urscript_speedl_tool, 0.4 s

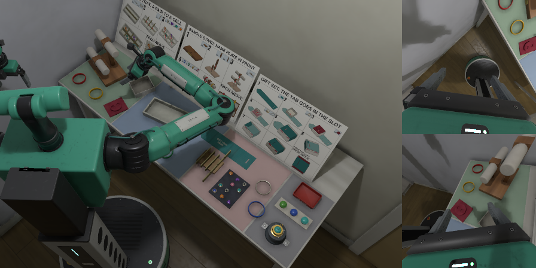R -352 1278 1131, -71 70 11, 22 7 97, 89. L -777 1159 980, 0 100 0, 100 0 -2, 110. Base. Camera 1456, -1 85 53, 100 1 0

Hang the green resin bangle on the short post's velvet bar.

speedl(in_tool([-0.132, -0.138, -0.043, 0.53, 0.06, -0.46]), a=5) # right
rq_move(47) # right
speedl(in_tool([0.000, 0.001, 0.000, 0.00, 0.00, 0.00]), a=5) # left
rq_move(0) # left
set_base([0.000, 0.000, 0.000])
